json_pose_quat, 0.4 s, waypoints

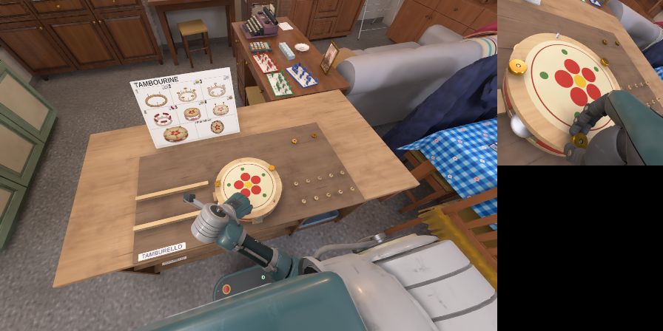R 341 -35 77, 0 0 -100, 63 -78 0, 15, tips 20 33 123, 23 59 125, 7 68 126, -10 43 56, -23 42 51. Base. Camera 119 -20 723, 52 -14 -84, -27 -96 0
{"arm": {"position": [0.341, -0.035, 0.077], "rotation": [0.000, 0.942, 0.335, 0.001], "gripper": 0.015, "thumb": [0.020, 0.033, 0.123], "index": [0.023, 0.059, 0.125], "middle": [0.007, 0.068, 0.126], "ring": [-0.010, 0.043, 0.056], "little": [-0.023, 0.042, 0.051]}, "base": [0.000, 0.000, 0.000]}

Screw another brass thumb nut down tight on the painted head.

{"arm": {"position": [0.350, -0.049, 0.098], "rotation": [-0.001, 0.938, 0.347, -0.001], "gripper": 0.036, "thumb": [0.016, 0.023, 0.124], "index": [0.024, 0.076, 0.125], "middle": [0.006, 0.074, 0.125], "ring": [-0.010, 0.042, 0.060], "little": [-0.021, 0.041, 0.055]}}
